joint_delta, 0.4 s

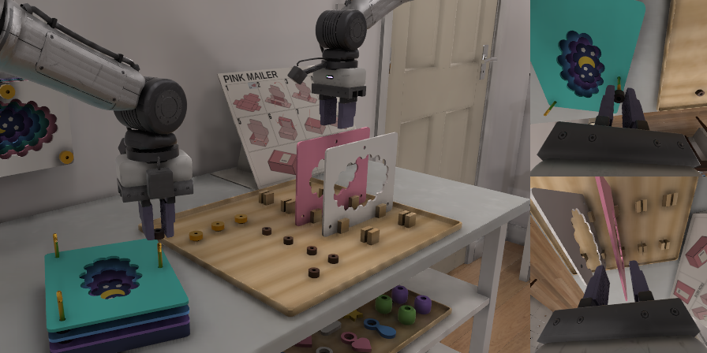R joints -32 55 -64 125 -11 -66 1, -29 -243 202, 0 0 -100, 98 -21 0, 34. L joints -1 46 -93 109 -3 -63 62, 13 205 115, 0 0 -100, -53 -85 0, 16. Torso joints 689. Base. Camera -508 675 400, 55 -78 -29, -81 -58 0

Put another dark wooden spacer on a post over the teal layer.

L499492502480501513499484 B500500500
